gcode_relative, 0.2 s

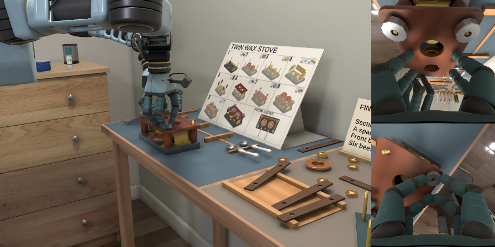R 392 -216 905, 0 0 -100, -87 -50 0, 18, tips 18 -17 130, 19 18 131, -19 6 127, -19 -5 127. L 446 -133 911, 0 -47 -88, 100 -1 0, 61, tips 19 38 131, 19 -39 131, -19 -38 131, -19 38 131. Base. Camera -62 -1103 1179, 49 83 -27, 85 -52 -3

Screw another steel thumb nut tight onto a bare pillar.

T1 G91 G1 X7.1 Y0.5 Z-0.2 A-0.1 B0.0 C-23.7 S3.5
T2 G91 G1 X0.0 Y0.0 Z0.0 A0.0 B0.0 C0.0 S59.5
T2 M100 (index) 0.0 1.0 0.9
